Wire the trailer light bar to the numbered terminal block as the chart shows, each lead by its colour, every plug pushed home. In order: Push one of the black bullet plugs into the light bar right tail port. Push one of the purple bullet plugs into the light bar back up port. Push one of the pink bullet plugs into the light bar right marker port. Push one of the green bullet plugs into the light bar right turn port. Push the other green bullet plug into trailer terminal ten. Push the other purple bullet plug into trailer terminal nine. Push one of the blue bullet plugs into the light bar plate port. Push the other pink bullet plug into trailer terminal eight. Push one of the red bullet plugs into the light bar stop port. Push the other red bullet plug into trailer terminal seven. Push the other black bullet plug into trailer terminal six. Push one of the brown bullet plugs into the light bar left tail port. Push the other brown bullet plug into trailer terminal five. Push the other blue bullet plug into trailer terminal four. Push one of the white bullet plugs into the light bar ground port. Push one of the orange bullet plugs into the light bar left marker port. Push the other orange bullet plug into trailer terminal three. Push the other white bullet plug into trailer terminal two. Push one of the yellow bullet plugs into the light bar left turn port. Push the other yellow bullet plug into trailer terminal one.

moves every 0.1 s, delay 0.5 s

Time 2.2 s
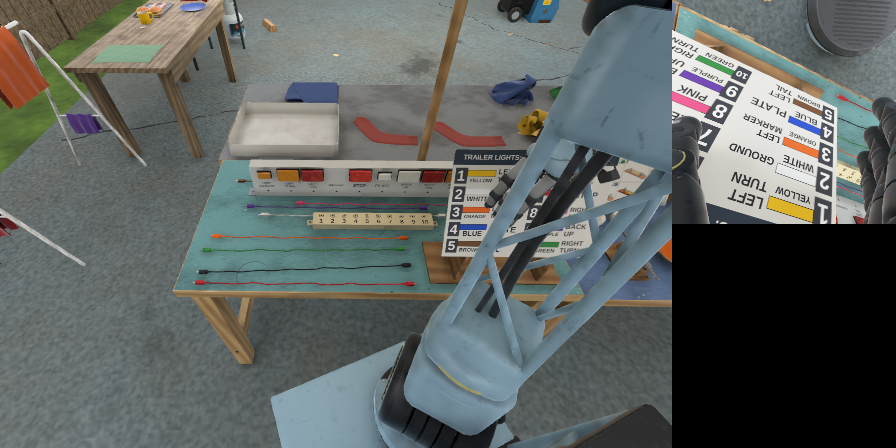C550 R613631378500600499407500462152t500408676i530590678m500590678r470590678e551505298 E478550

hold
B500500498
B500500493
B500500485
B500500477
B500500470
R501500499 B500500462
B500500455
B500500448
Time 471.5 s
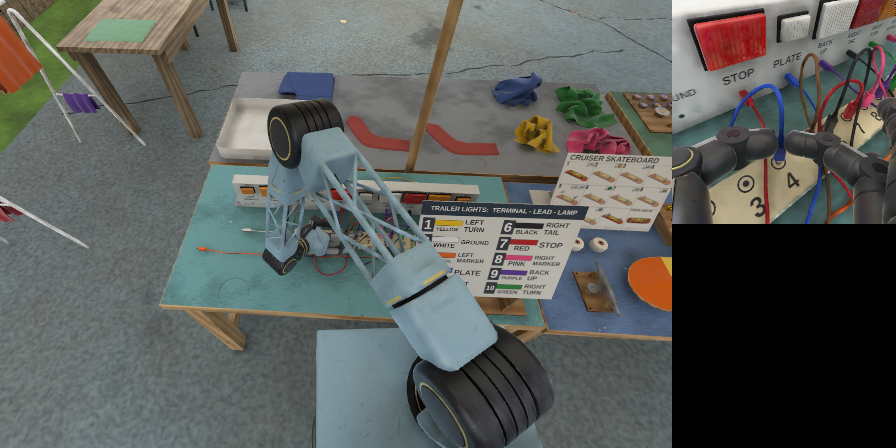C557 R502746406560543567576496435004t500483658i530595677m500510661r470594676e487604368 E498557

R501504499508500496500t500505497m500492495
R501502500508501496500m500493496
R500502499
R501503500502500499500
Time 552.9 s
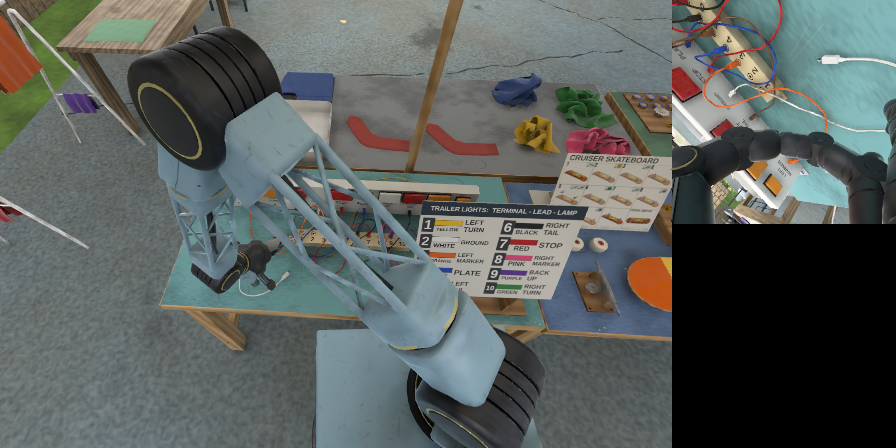C557 R452720364523580556430553452000t500486657i530600675m500504658r470595677e469554323 E498557

R500523498495531518500t500491501r500523484
R500520497497532519500i500510492m500507501r500515489
R501520498499532519500t500499500m500502500r500507495
R501520498501531519500r500503498
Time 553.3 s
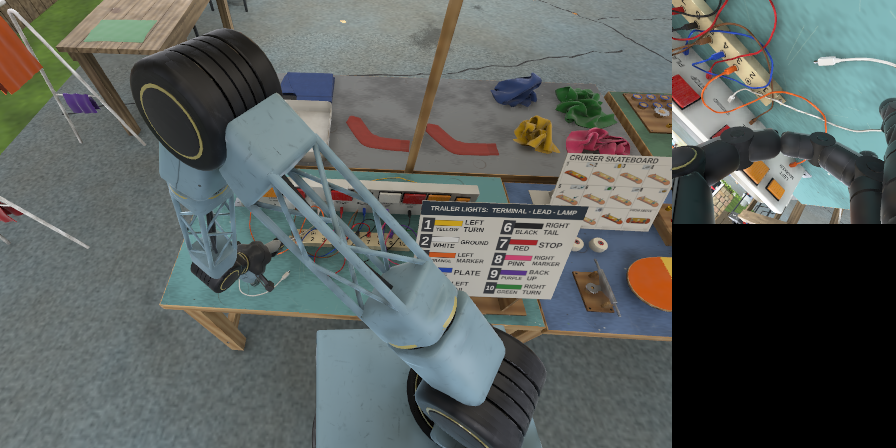C557 R452722363524582552425550457000t500485657i530598676m500506658r470592678e469555325 E498557

R501520497502528517500m500499500e494508501
R500519496503524514500
R501519496504521512500t500501500e480511485
R500518496504518510500m500499500e472511473
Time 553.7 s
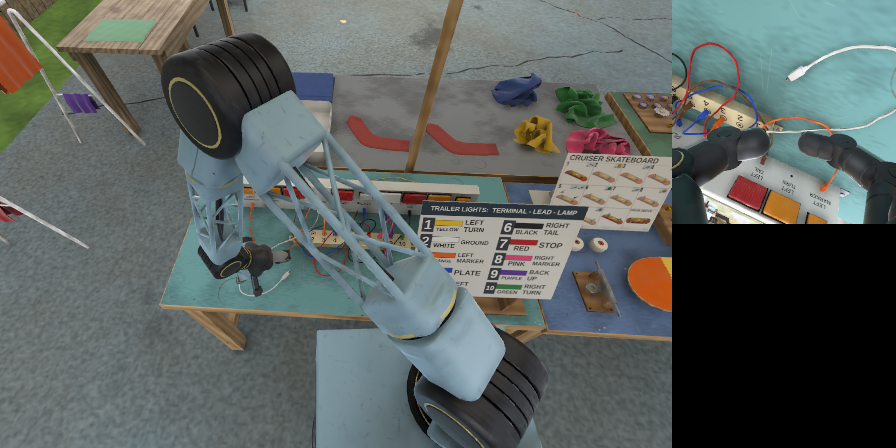C557 R452732362523590537404528492025t500475658i530621660m500523660r470622659e472559332 E498557

R500510496502511506500e479507478
R500503499501504503500
hold
hold
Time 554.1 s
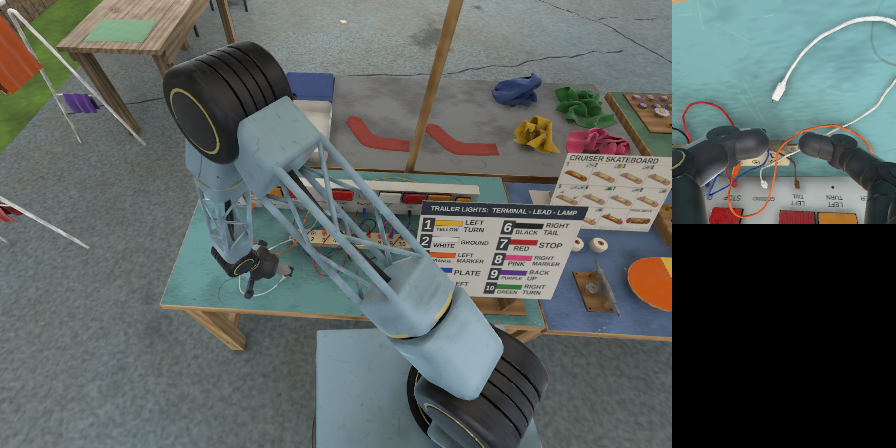C557 R452740361516594531405505531025t500475658i530625657m500523660r470624658e469563333 E498557

hold
hold
R502516501500502500500
R503534501500504500500
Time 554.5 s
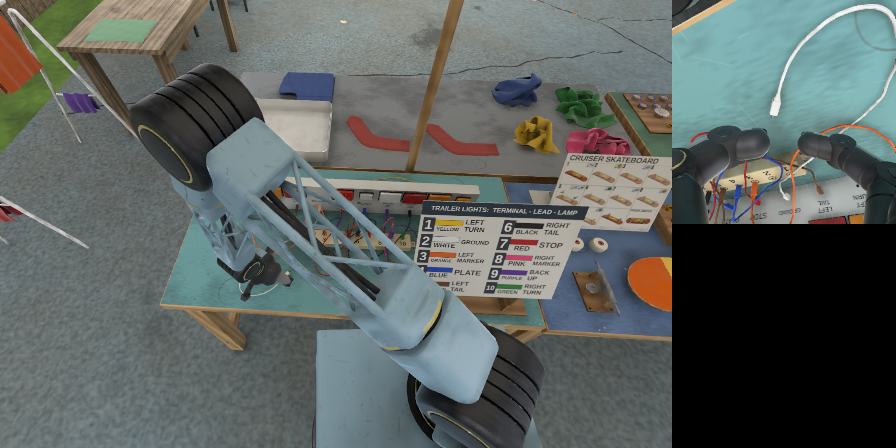C557 R452744360512594532412495548023t500476658i530625657m500522660r470624658e462566326 E498557

R503546501500506499500
R502543503500505500500
R505532505500503500500
R506520507
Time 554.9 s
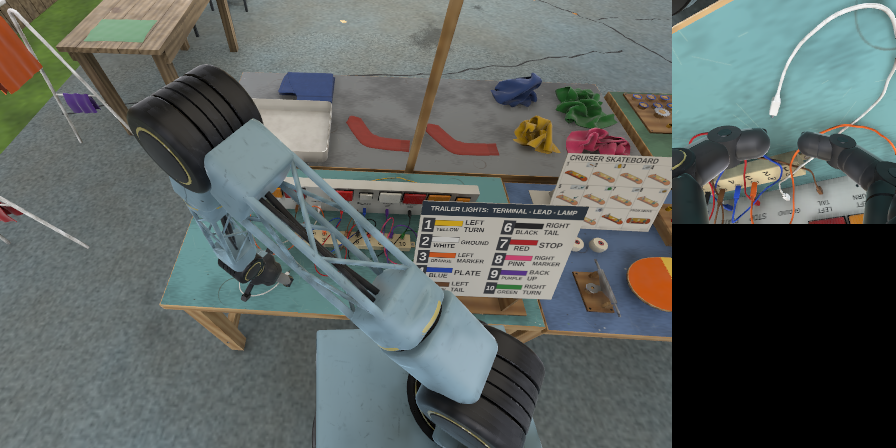C557 R452745360512594532412495547023t500476658i530625657m500522660r470624658e462566325 E498557

R503509506
R501503502
hold
hold
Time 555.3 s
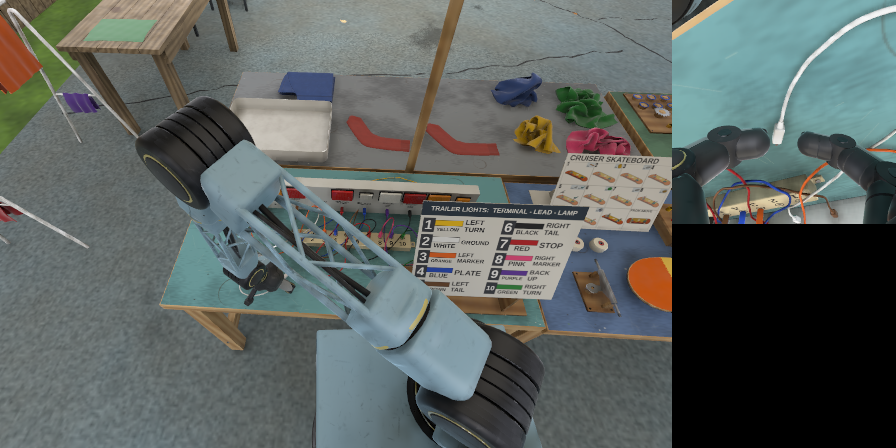C557 R453760361515594531415496553023t500476658i530625657m500522660r470624658e456580328 E498557

hold
hold
R501501501
R501502501
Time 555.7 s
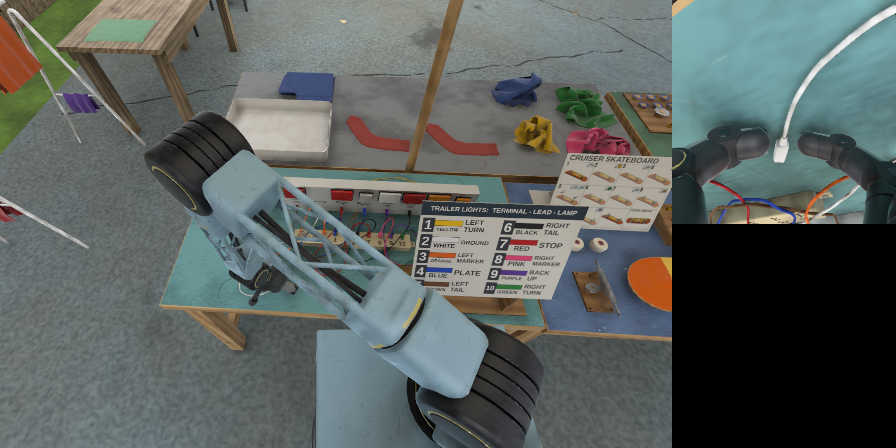C557 R454765363515594531416496554023t500476658i530625657m500522660r470624658e455585330 E498557

hold
R500501501
R500502502
Rt500502501m500496500
R501502501t500504501m500495500
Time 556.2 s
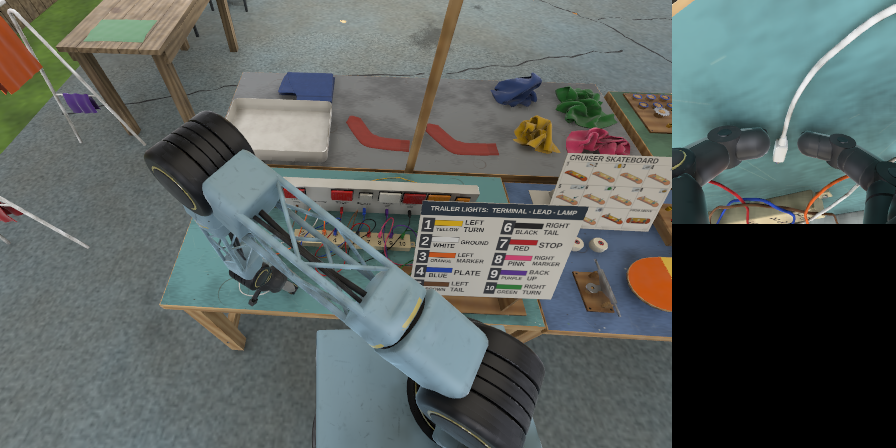C557 R454765363515594531416496554023t500476658i530625657m500522660r470624658e455586330 E498557

Rm500495500
Rt500503501m500495500
Rt500503501m500495500
Rm500495500
Rt500503501m500495500
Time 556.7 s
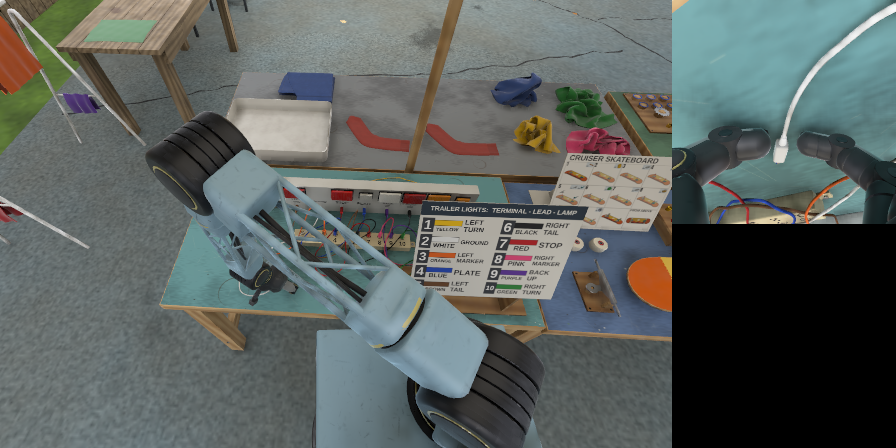C557 R454766363515594531416496554020t500477657i530625657m500520660r470624658e455586331 E498557

Rt500503501m500495500
Rt500504501m500495500
Rt500501501m500499500
R499502501t500502498i500499501m500494496r500499500
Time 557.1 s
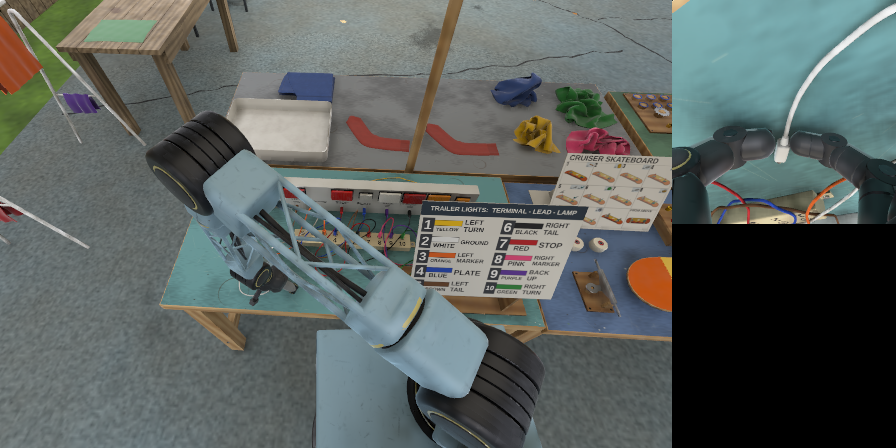C557 R455766363515594531416496554010t500481657i530625657m500514660r470624658e455586331 E498557

Rt500505496i500495504m500489492r500496503
Rt500508495i500491508m500484490r500492506
R500502501m500485491r500493506
R500503501t500509496m500484491r500495504
R501503501i500492507r500497502
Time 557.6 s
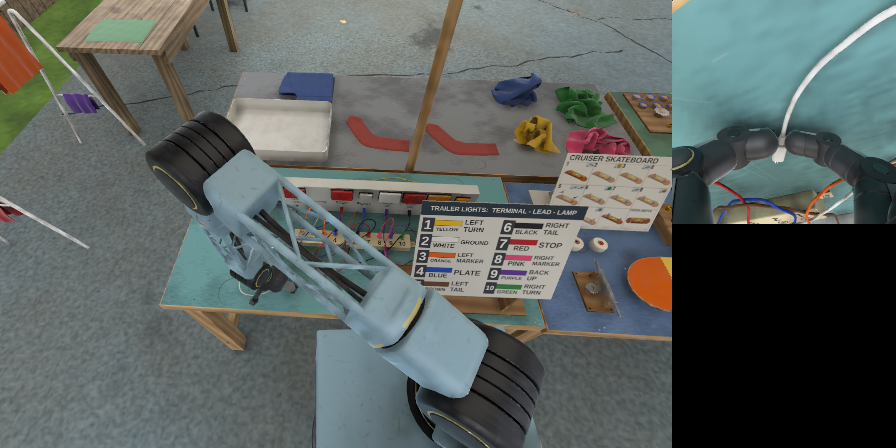C557 R455765363515594531416496554004t500483658i530625657m500511661r470624658e455586331 E498557

Ri500491507r500497502
Ri500490508
Ri500488509r500498501
hold
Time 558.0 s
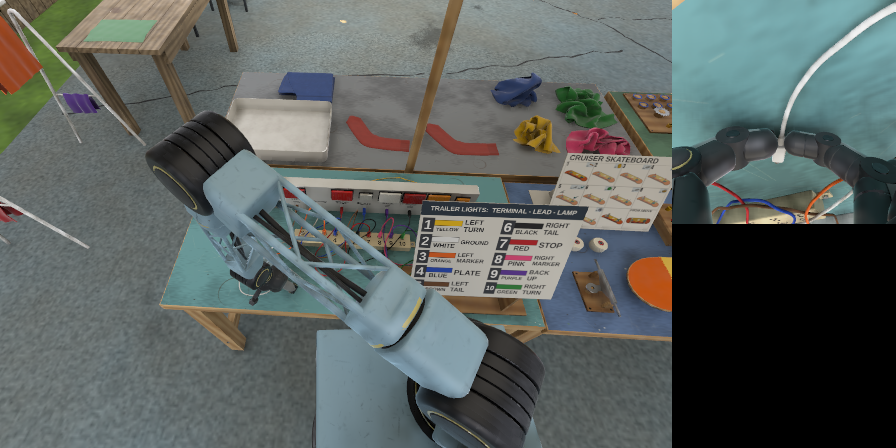C557 R454766363515594531416495554004t500482657i530622660m500510660r470612667e455586331 E498557

Rt500510495r500497502
Rr500496502
hold
R500498500500500500500
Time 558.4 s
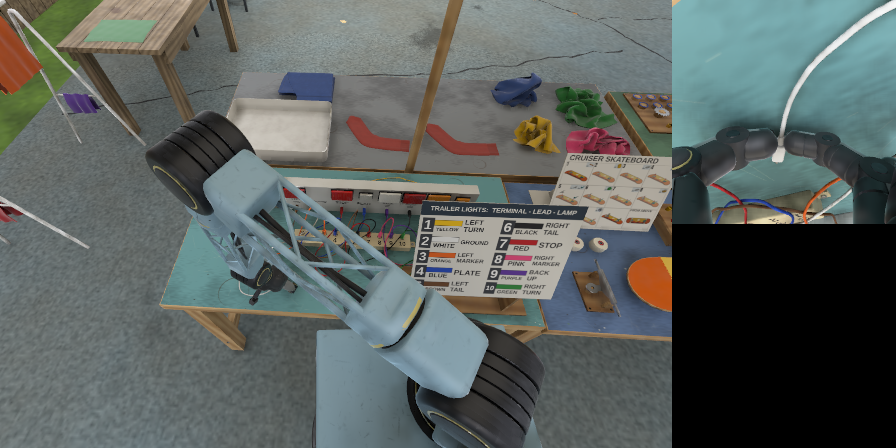C557 R454765364513594532416494553004t500482658i530619662m500510661r470609669e455586331 E498557

R500489500500500498500r500496502e505491502
R502480500e508482500
R500465499499500497500t500508496i500495503m500487491r500495502e514468498
R495447500498498498500t500507496m500488492
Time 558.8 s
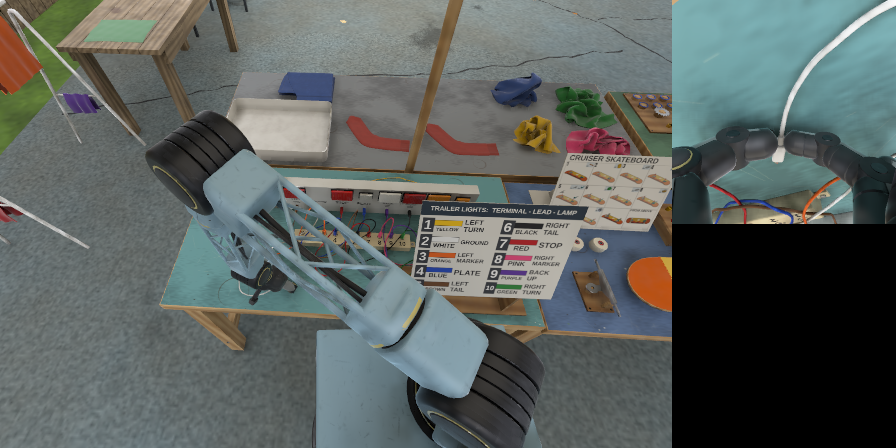C557 R454765364513594532416493553004t500482658i530618663m500510661r470606671e455586331 E498557

R489432502497496498500t500506497i500497502m500489493r500496501
R487427502497495497500t500507496i500496502m500488492r500496502
R486427503496493497500t500508495m500487491r500497501
R486428503495490498500t500509495i500498501m500485491e557449510
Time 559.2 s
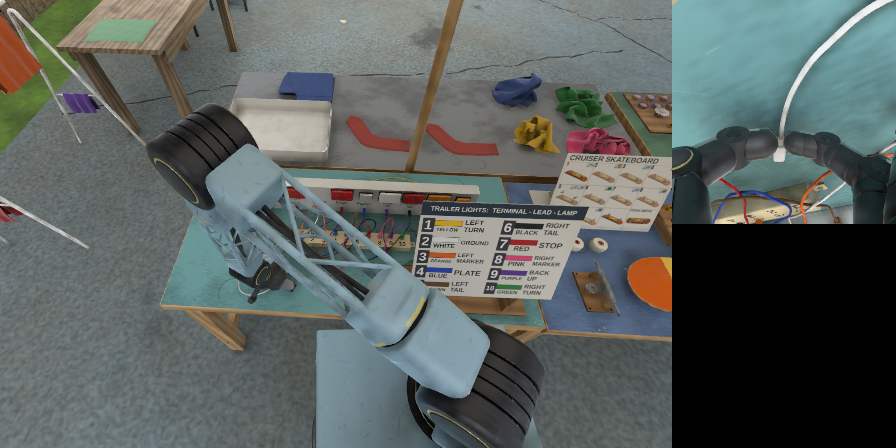C557 R453762364514594532416494553004t500482658i530609670m500510661r470601674e457582331 E498557

R490438505494485499500i500497501m500485490e557459513
R495455506492480501500e553471517
R498470506490476501500t500510494i500497501e550483522
R499477506490475501500i500496502e549490526
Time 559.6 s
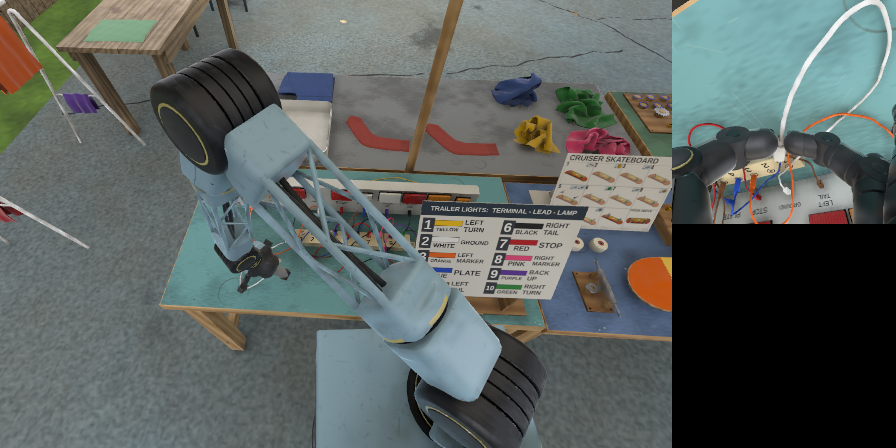C557 R450737364514594530413497549004t500482658i530605672m500510661r470596676e469561331 E498557

R501481505490476501500
R502483506489476501500i500496502
R502485506489475500500
R502486507488474499500
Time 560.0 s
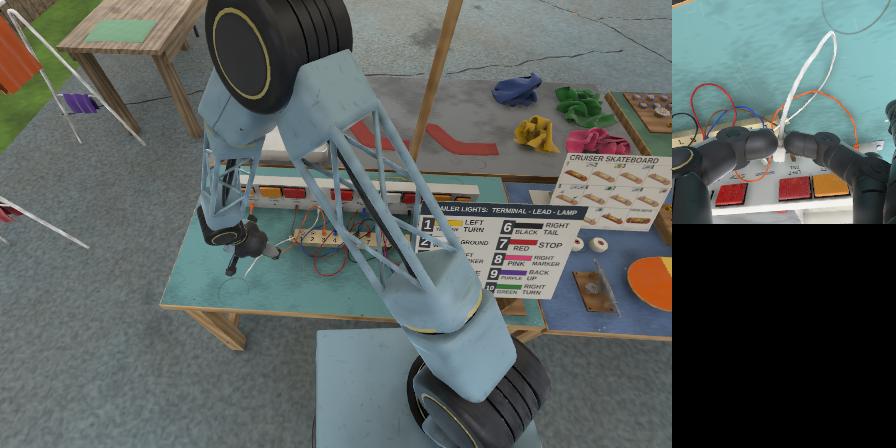C557 R445713365510596525405501531004t500482658i530600674m500510661r470594676e490544335 E498557

R503487507488473497500
R505488509487472496500
R507490510487471494500
R510495512487470492500
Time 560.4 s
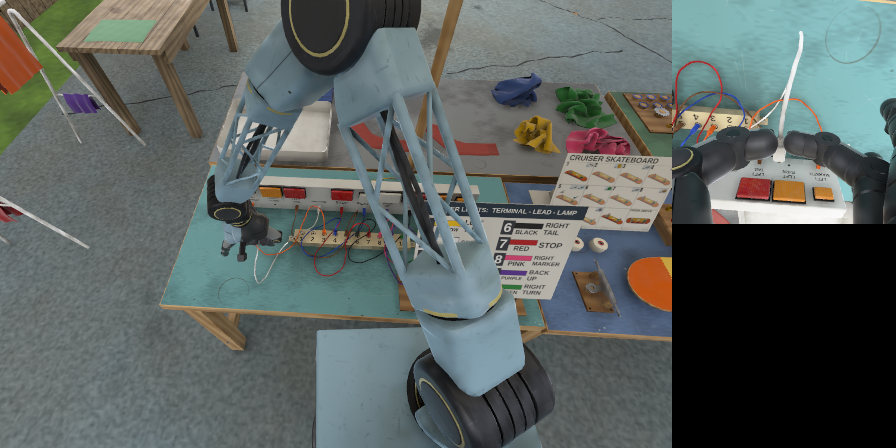C557 R445705366502599514400502497004t500482658i530597676m500510661r470594676e508542345 E498557

R512501512487468490500e507538528
R512507511487468488500
R512510509488468486500
R510511507490468484500
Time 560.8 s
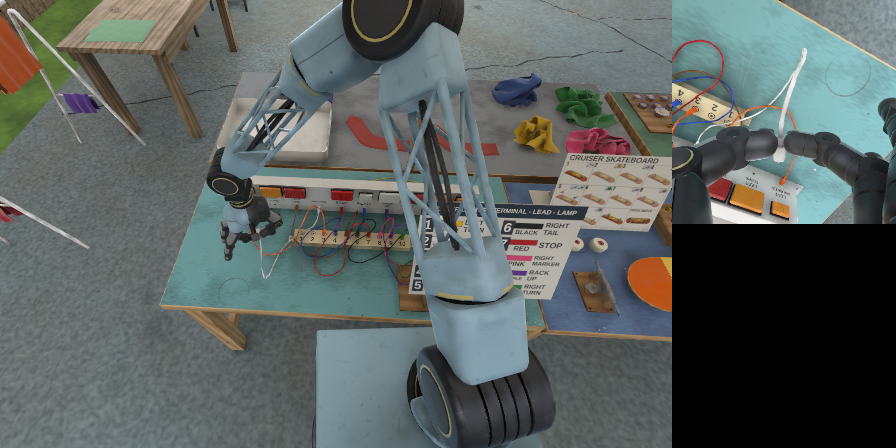C557 R446700368503600499408502460004t500482658i530595676m500510661r470594676e524548357 E498557

R510513506492467482500
R510514506494467481500
R511516507497468481500e458526498
R511517508499468481500e458524495
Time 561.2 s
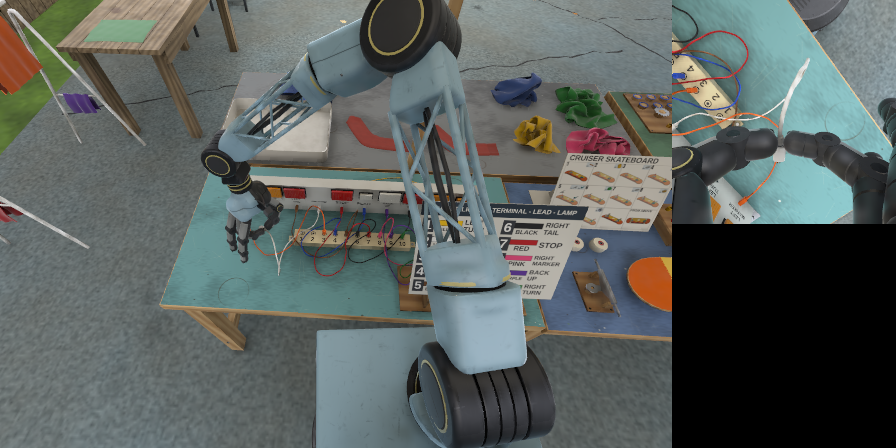C557 R450699372519597485434502425004t500482658i530595676m500510661r470594676e528561368 E498557

R513520509501468480500e456522491
R514523511503467480500e457521489
R516527512506467480500e459522488
R518532515508467481500e461525488
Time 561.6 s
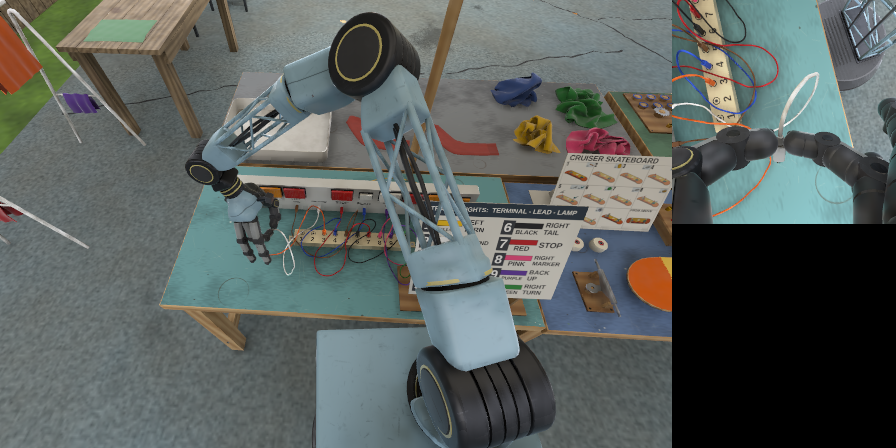C557 R455704375546588488474500404004t500482658i530595676m500510661r470594676e516573370 E498557

R521537519509468482500
R524543526509468483500
R527546533509470486500e476536496
R529548539506476490500e490537504
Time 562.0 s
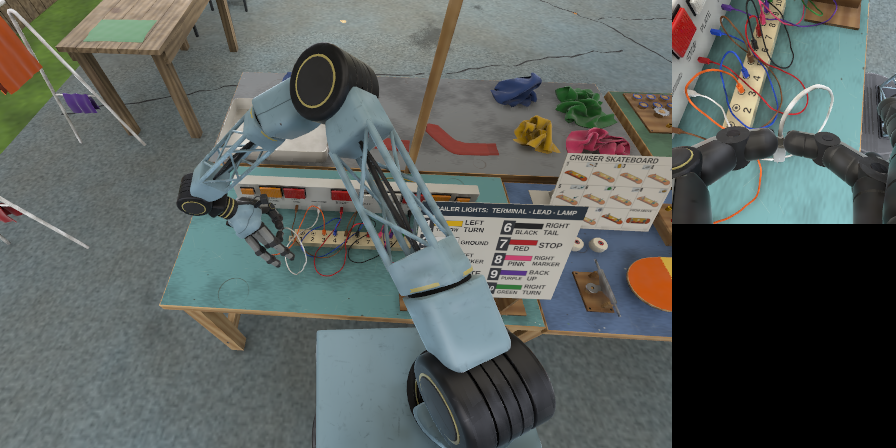C557 R461711379567573512518500402004t500482658i530595676m500510661r470594676e500582368 E498557

R529546541503484494500e500536509
R524539536501490497500e506529510
R518529527
R510515515500497500500
